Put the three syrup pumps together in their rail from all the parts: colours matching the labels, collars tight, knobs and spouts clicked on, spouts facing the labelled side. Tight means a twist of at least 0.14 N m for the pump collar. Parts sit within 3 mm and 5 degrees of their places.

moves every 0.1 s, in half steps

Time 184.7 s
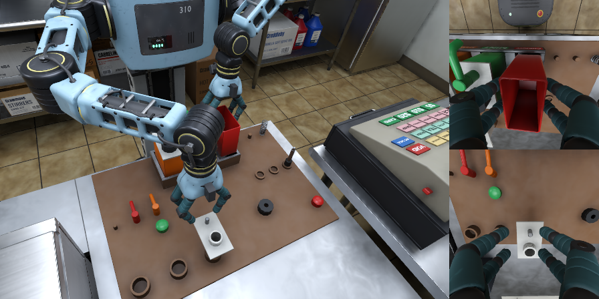C548 R503632325504600495589499546042t518471631i519529631m481529631r481471631e430582362 L513633400498599485589509545050t518533630i519467631m481467631r481533631e557534453

R554504452 L500510504e489496494
R529504475 L498512504e488496492
L496516503e483496489
L496522503e476494485
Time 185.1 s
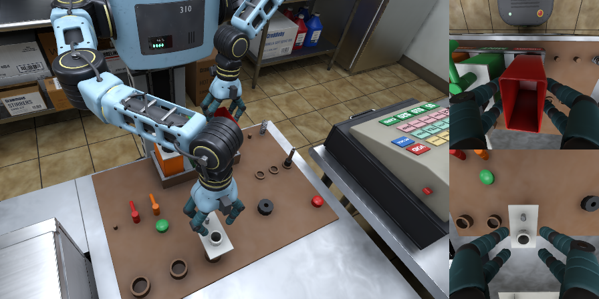C548 R508633320504600494589499546042t518471631i519529631m481529631r481471631e442582365 L512635400498599485589508545050t518533630i519467631m481466631r481533631e555533452

R498500499 L499534502e470494480
L501542503e468498474
L504550505e467500472
R504500500 L506552505i500534490m500535490r500472492e471504474
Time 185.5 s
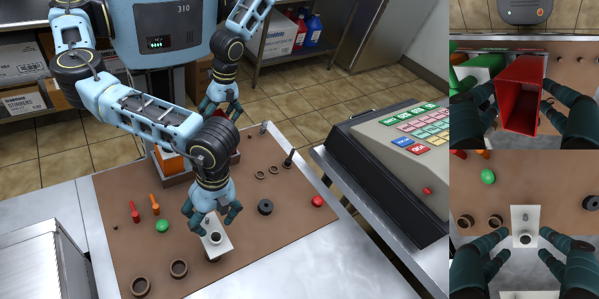C548 R507633320505600493589499546042t518471631i519529631m481529631r481471631e442582365 L511637399499599485589507545051t518530629i519463631m481462631r481529629e549531450

L512548508i500537489m500538489r500473492e476506476
R508500502 L508500502500500500500t500483496i500540488m500541488r500473492e501500498
Le507502499
hold
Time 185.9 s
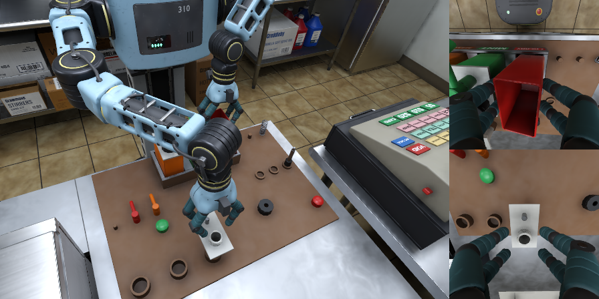C548 R509634320504600493589499546042t518471631i519529631m481529631r481471631e443582366 L511637399500599485589506545051t518530629i519463631m481462631r481529629e547530450

Li500538489m500539489r500471491
hold
L502506501
L501504503
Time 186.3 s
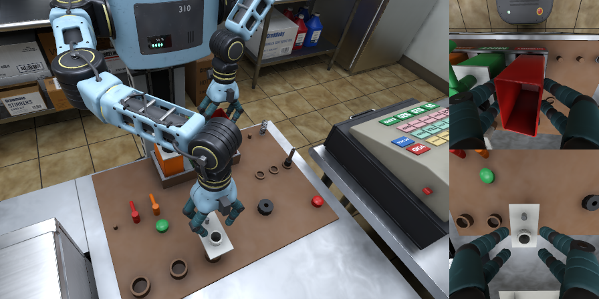C548 R508633320504600493589499546042t518471631i519529631m481529631r481471631e442582365 L511637399500599485589507545051t518531629i519463631m481462631r481529629e548530450

R501500503 L501502503i500536490m500537490r500469490
L501500503
L499498502
L499498502
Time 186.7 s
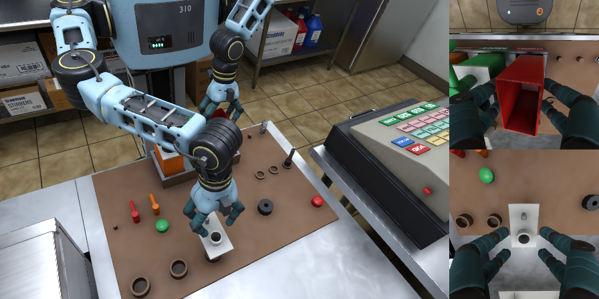C548 R508633320504600493589500546042t518471631i519529631m481529631r481471631e442582365 L511637399500599485589507545051t518531630i519464631m481463631r481530630e548530450

L499492502
L501486503499500502500t501480495i500534490m500535490
L501480503501500503500
L502476505500500504500
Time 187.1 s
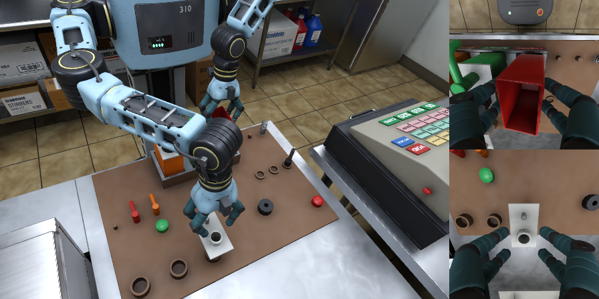C548 R509633320504600493589500546042t518471631i519529631m481529631r481471631e442582365 L511634399499599485589508545051t519532630i519465631m481464631r481531630e549530452

L503476504500500504500
L503482504
L501488503499500502500
hold
